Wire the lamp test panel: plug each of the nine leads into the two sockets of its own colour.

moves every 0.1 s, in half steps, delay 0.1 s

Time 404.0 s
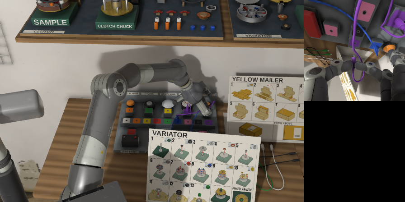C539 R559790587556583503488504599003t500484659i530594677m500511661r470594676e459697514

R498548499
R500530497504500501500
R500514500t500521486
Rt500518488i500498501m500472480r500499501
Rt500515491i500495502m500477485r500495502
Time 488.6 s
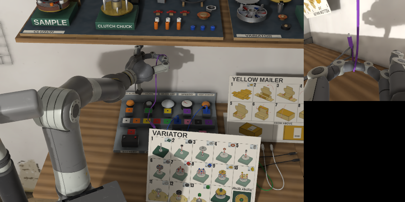C539 R501705572563504578422500563000t500489658i530603674m500506660r470595676e435652436

R426502510499490502500
R427504511497490500500
R427502511498488499500
R428502509498486499500
R430504511498486499500
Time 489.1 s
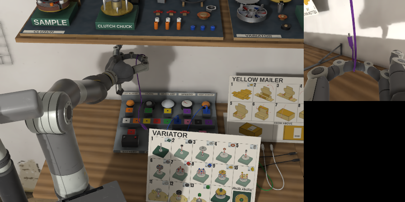C539 R482705575556505583417501556000t500489658i530603674m500506660r470595676e433652432

R429504512498486499500
R428504514497486497500
R427504511497486497500
R429504512498486499500
R431504516497486500500
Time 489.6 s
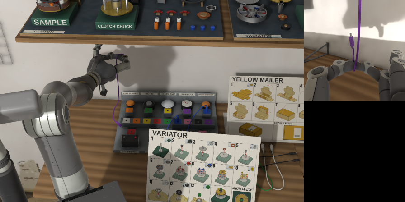C539 R461707577545506589411503545000t500489658i530603674m500506660r470595676e432652430

R430506521497484500500
R432510525497484503500
R435512527496482505500
R437512531496480505500
R438514532496480505500
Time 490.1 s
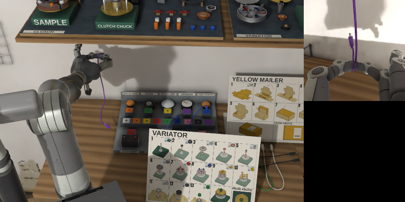C539 R440709584529509595404502529000t500489658i530603674m500506660r470595676e434652435

R440516536496480505500
R442516538496478505500
R442516538495478506500
R442514538495478506500
R440516536493478505500
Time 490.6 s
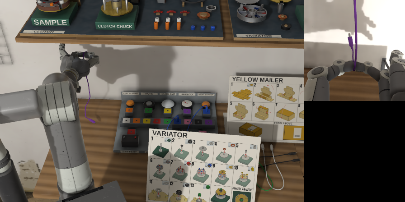C539 R422714594510514598401498510000t500489658i530603674m500506660r470595676e438653445

R442518538493480505500
R441522535492482504500
R445526530490484502500
R466516517494490501500
hold
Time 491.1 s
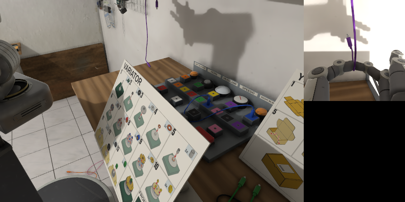C534 R495534523577521560440495580000t500489658i530603674m500506660r470595676e391469413

hold
hold
hold
hold
hold
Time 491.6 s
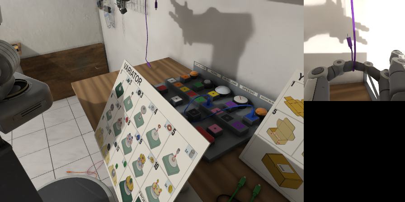C534 R494534524576522561439495579000t500489658i530603674m500506660r470595676e392469413

hold
R491528499494496506500
R484554495487492512500e509500495
R481558479485492513500
R483554459483494514500
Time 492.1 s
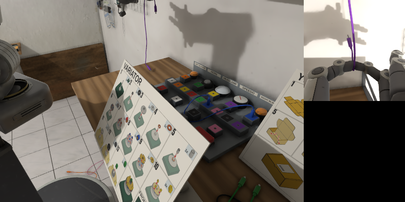C534 R492540524573528562436497577000t500489658i530603674m500506660r470595676e393469412

R481550451483496514500
R480548450484498515500
R484548448484500515500
R484546448486502515500
R484548446486502517500
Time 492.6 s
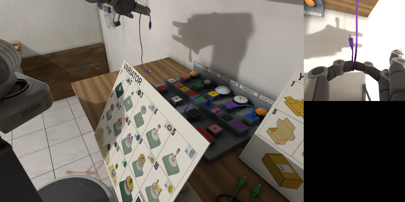C534 R487555511567546558434500575000t500489658i530603674m500506660r470595676e387468410

R483544445486502517500
R483546445486502517500
R482546447488500514500
R478548450486500515500
R473550454486500517500
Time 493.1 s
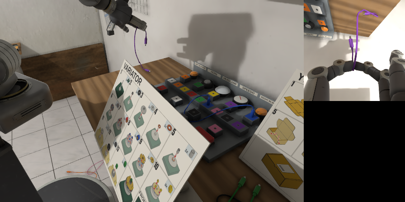C534 R482569496560562550435500576000t500489658i530603674m500506660r470595676e382467408

R465552462486498517500
R460552471486498517500
R454552481484498517500
R451550490484498517500
R450554501487500519500
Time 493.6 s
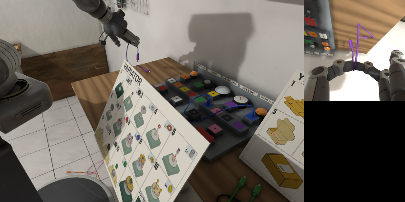C534 R472583487548577543433500575000t500489658i530603674m500506660r470595676e382467408

R452552513491502517500
R456548526493504517500
R462544539496508514500
R472540552500512513500e548512533
R480536563502514514500e550516541
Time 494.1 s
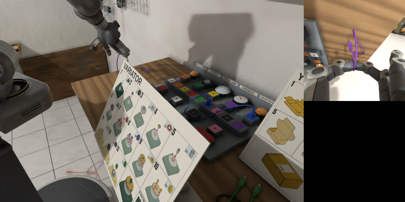C534 R459598493536587534437496578000t500489658i530603674m500506660r470595676e392469415

R491530566504512511500e546520547
R496528570503510510500
R507526569503508510500
R514526567502504508500
R521530562502500506500
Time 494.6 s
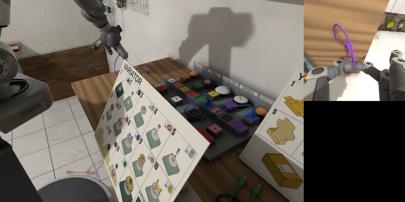C534 R457606510531590532446489583000t500489658i530603674m500506660r470595676e402474426

R521534554504498505500
R510546526504502505500
R498554492501508504500
R489548476501512502500
R485536473501512502500
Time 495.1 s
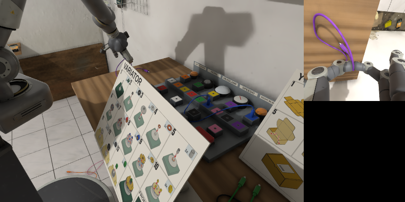C534 R460618520527591532449485585000t500489658i530603674m500506660r470595676e412482438

R490520482501508502500
hold
hold
hold
R497488497
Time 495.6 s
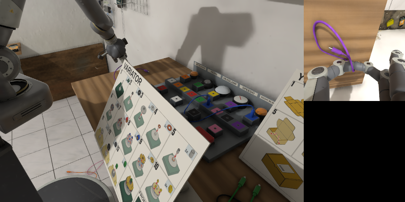C534 R458623516528591531455484588000t500489658i530602674m500506660r470595676e409483441

R494474495
R491464492
R489462491
R491466490
R491472492
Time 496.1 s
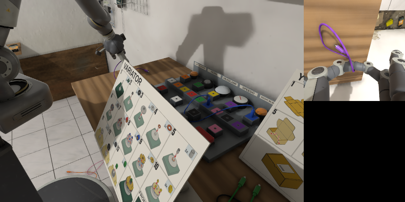C534 R456615514528591531455484588000t500489658i530602674m500506660r470595676e406478433

R494484495
hold
hold
hold
hold
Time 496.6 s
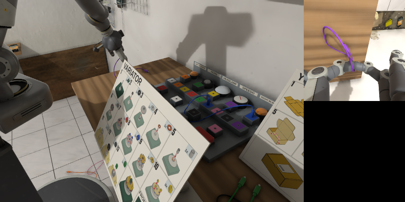C534 R455612513528591531455484588000t500489658i530603674m500506660r470595676e405477432

R509516495
R519530492
R522536491
R523534493
R519528494
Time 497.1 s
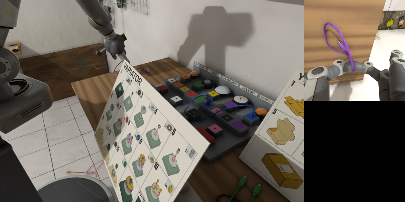C534 R459618512528591531455484588000t500489658i530602674m500506660r470595676e408479435

R513520496
R508510498
hold
hold
hold
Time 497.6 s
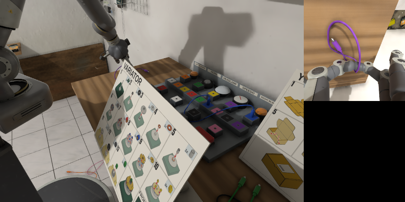C534 R462622511528591531455484588000t500489658i530602674m500506660r470595676e411482437

hold
Rm500486491
Rt500503496m500494494r500508496
Rt500492500i500513491m500508499r500517491
Rt500484500i500521484m500518500r500523487
Rt500484501i500519486m500519501r500517489
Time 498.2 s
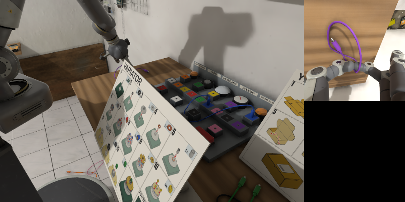C534 R462622511528591531455484588000t500486657i530606671m500509659r470605671e411482437

Ri500514489r500515489
Rt500494500i500509493m500506501r500506495
Rr500509492
Ri500503497r500505496
Rr500503497
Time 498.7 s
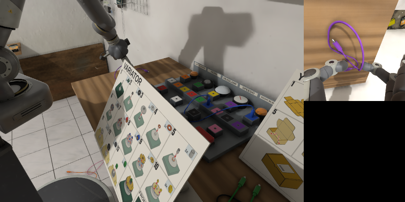C534 R462622511528591531455484588030t500472658i530623659m500526660r470622659e411482437

hold
Ri500503497
hold
Ri500504496
hold
R500498500
R500494500
R500488500
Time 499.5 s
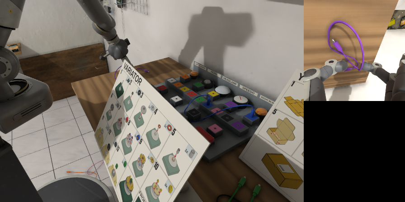C534 R462622511528591531455484588031t500472658i530622659m500526660r470624657e411482437

R498482499
R492470494
R482456489
R470442478
R459438469
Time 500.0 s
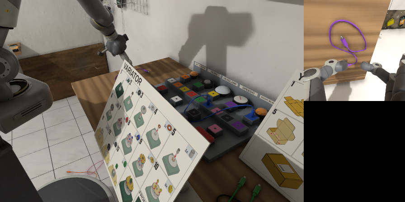C534 R459613509528591531455484588031t500472658i530622659m500526660r470624657e406476428

R455442464
R460452464
R476472478
R492492494
hold
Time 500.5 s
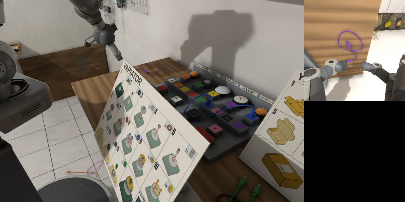C534 R450601501528591531455484588031t500472658i530622659m500526660r470625657e395470418

R501502502
R500502500498498501500t500504500i500503497m500496500
R510510505484490501500t500502499i500502498m500496498r500499501
R518520511465482502500t500503500i500503497m500497500r500501500
R519524515457478503500t500502499i500502498m500496498r500499501
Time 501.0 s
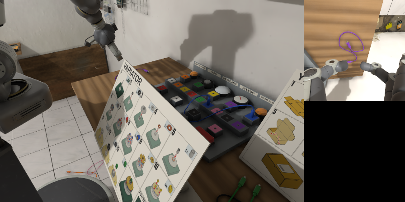C534 R451603502526594524450492586025t500474658i530621660m500523660r470624657e401473422

R518522511455474503500t500505498i500499500m500492497r500494505
R516520510459476509500t500499500i500504497m500499500r500499500
R516520510461480516500t500503499i500503498m500495499r500500499
R516518510463482524500t500500501i500505496m500504502r500503497
R516518510467484529500i500505496
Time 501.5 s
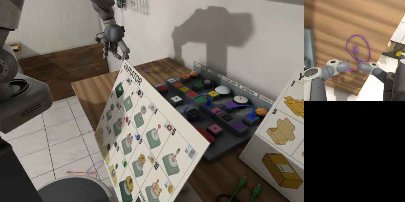C534 R456609504515598490431518570018t500476657i530621660m500518658r470618663e418485438

R514518510470488530500r500504497
R513518509472490532500m500502501r500505496
R513520509475492535500i500502498
R514520506478496536500r500505496
R515520508482500537500r500505496
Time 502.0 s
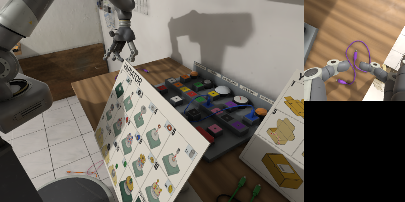C534 R459614507487592464419511558022t500476658i530623659m500521660r470620661e432507453

R515518508486504536500
R516518505490510536500
R518520505492512536500
R518528505494508529500
R514534504498504520500
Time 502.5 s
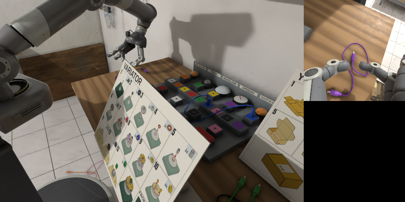C534 R462618508457579457422491562022t500476658i530623659m500521660r470624657e441528461

R505522503499502509500
hold
hold
R500500500500500500500
R502500499
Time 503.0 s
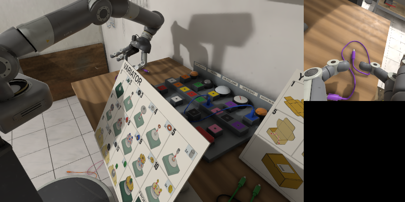C534 R464622509449575457424485563022t500476658i530623659m500521660r470625657e443539464

hold
R497502497
R489518491
R480532483
R475540479500502500500
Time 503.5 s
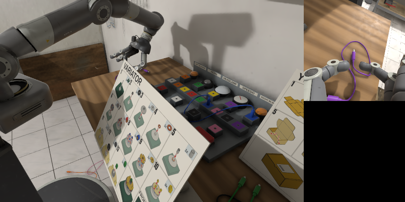C534 R463624508449575457424485563022t500476658i530623659m500521660r470625657e443538464

R475538479
R485526484e511492482
R493514492
Rt500499501
R496508499
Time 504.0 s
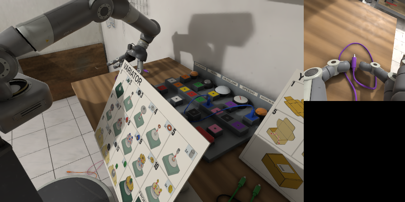C534 R458632504449575457424486564020t500478656i530623659m500521660r470625657e445535460

Rt500498503
Rt500497503
Rt500501503i500502498m500496500
Rt500503502m500495500
Rm500495500
Rt500503501m500495500
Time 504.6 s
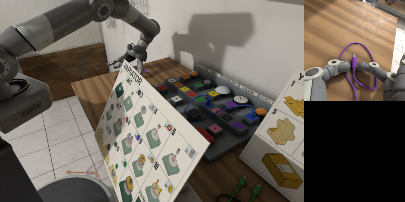C534 R458631504450575457424486564014t500479656i530622659m500517660r470625657e445535460

Rt500503501m500495500
Rm500495500
Rt500497501m500495500
Rm500495500
R496508499m500495500
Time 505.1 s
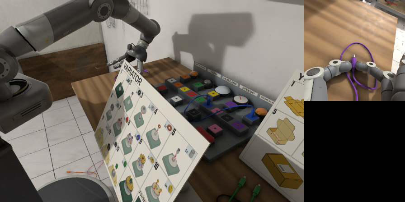C534 R458632504449575457425486564007t500480656i530622660m500511660r470625657e445535460

Rt500500501m500498499
Rt500506500i500500499m500492495r500496503
Rt500511497i500497503m500484490r500493506
Rt500515494i500494505m500479485r500493506
R496502499i500493505m500478485r500492506
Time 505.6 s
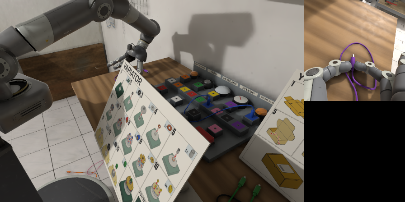C534 R458632504450575457425486564005t500481656i530618663m500509660r470619662e445535460

R496496499t500515493i500492506r500492506
R498488499i500493505m500477484r500492506
R500480500t500514493i500492505m500478485r500492505
R502474499t500510495m500483489r500492505
R500472500t500507497i500494504m500487493r500492505
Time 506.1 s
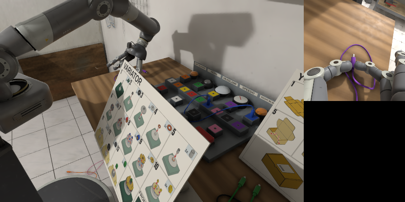C534 R458628504449575457425485564004t500482657i530608670m500510661r470609669e445533459

R500482500i500494503r500492505
Rr500492504
Ri500498501r500496502
Ri500497501r500498501
R502496499t500509495i500497501m500486491r500497501
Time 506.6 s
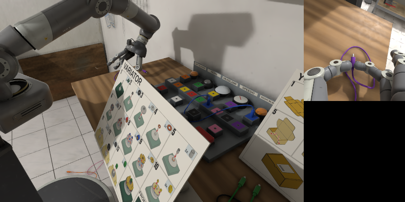C534 R458625504449575457425485564004t500482658i530601674m500509661r470598675e445531459

R508480493502500499500i500497501m500485491r500498501
R519460486504500499500t500510495i500497501m500485490r500498501
R540442473506500500500i500497501r500498501
R564434462509498503500r500498500
R580432453518496503500t500512493m500482488r500499500
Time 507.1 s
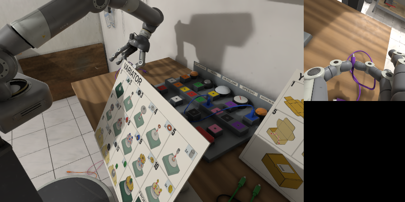C534 R464615499449576460424483563004t500482658i530596676m500509661r470596676e445526455

R585436451527494500500t500513492m500479486
R591446449535494498500t500515490m500476483
R597456447540498494500t500517489m500474480
R603464445543500491500t500519488m500471478r500499500
R603472445545504490500t500519487m500470477
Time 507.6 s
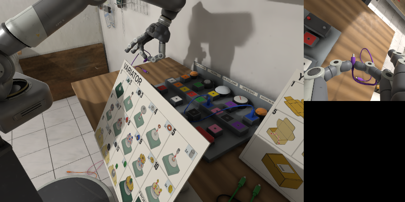C534 R493599485453587488421464550004t500482658i530595676m500509661r470595676e452516433

R603476447545508488500
R605480447541510485500e522504409
R602482444538516482500
R599482440535520479500
R598480437530522476500
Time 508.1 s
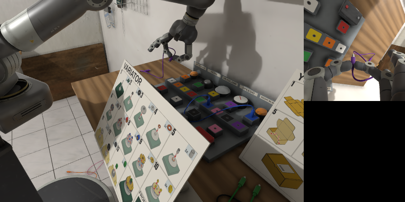C534 R519594472464590523421457544003t500482658i530595676m500509661r470594676e457516414

R595482433525526473500
R590486431521528473500
R586484425516530470500
R582488420511532469500
R578494420508534470500
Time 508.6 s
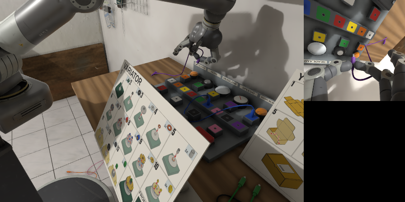C534 R546590453497588546424468556003t500482658i530595676m500509661r470594676e456513393

R575504416502534472500
R568516414498532473500t500521487m500469476
R551534413495528476500
R532552413494524481500
R522570422495516485500
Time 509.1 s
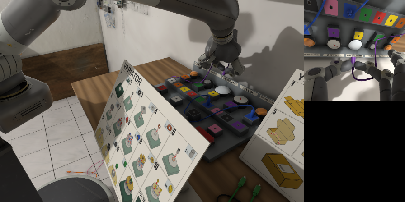C534 R566596427532585542438486577003t500483659i530595676m500510662r470594676e450509378

R517582438496510487500t500521486m500467475
R510582465
R505568488499502496500
R500538500
R498512501t500521486i500499501m500469475
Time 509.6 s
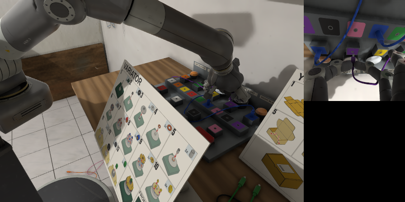C534 R569613417539583539440491580003t500483659i530595676m500509663r470594676e453516373

Rm500468475
R498500501498500501500t500518488i500498501m500472479r500498501
R501500502t500515491i500495502m500477484r500495502
Rt500512493i500496501m500481488r500496502
Ri500499500r500499501
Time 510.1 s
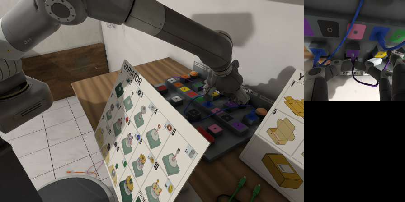C534 R569614417540584538440492580003t500483660i530591678m500509663r470591677e453516373

R501500502499498498500i500502499r500502499
R509502508494484494500
R514504512489472491500
R510508512492480494500t500513492i500502499m500480486r500502499
R504510505497494497500t500515491m500477484
